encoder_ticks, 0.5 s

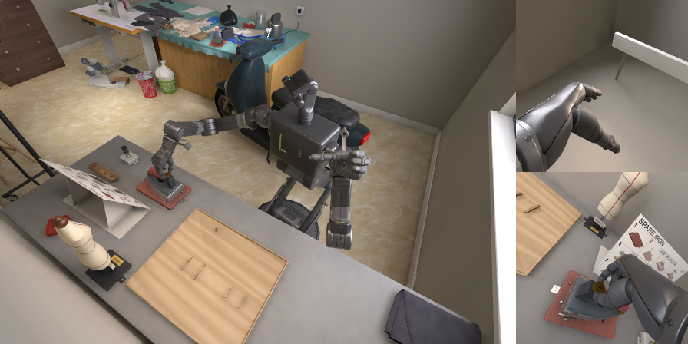R joints 55 53 -22 97 56 -88 13, 549 -380 175, 1 -3 -100, 99 11 1, 9, tips 14 29 125, 18 63 126, 6 44 70, -10 42 62, -21 40 56. L joints 70 31 0 131 -3 -64 91, 412 309 663, 84 -32 44, 0 -81 -59, 96, tips 15 12 123, 21 -106 124, 4 -106 125, -13 -107 122, -28 -104 102. Torso joints 246. Base. Camera 871 462 1088, -51 -44 -74, -67 74 3
2668,2653,1800,3152,2685,1048,2194,9,14,29,125,18,63,126,6,44,70,-10,42,62,-21,40,56,2841,2402,2044,3543,2016,1319,3078,96,15,12,123,21,-106,124,4,-106,125,-13,-107,122,-28,-104,102,246,0,0,2048

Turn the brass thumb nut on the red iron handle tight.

2668,2653,1800,3153,2684,1047,2195,15,12,26,124,19,68,125,6,44,70,-10,42,61,-22,40,56,2842,2402,2044,3543,2016,1319,3078,96,15,12,123,21,-106,124,4,-106,125,-13,-107,122,-28,-104,102,246,0,0,2048
